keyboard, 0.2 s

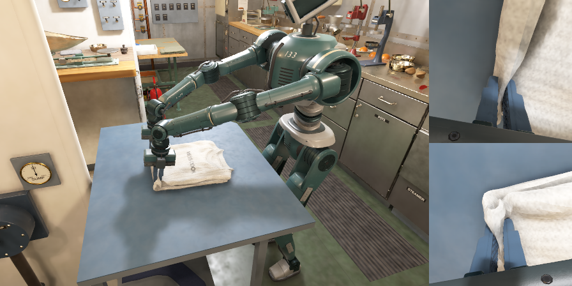R -272 640 973, -17 98 -5, 95 17 28, 8. L -219 642 788, -18 98 -4, 94 18 29, 8. Base. Camera 1490, 0 52 85, 100 0 0

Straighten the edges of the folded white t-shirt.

R> a2 r1 s1 l1 x2 L> a2 r1 s1 i1 l1 x1
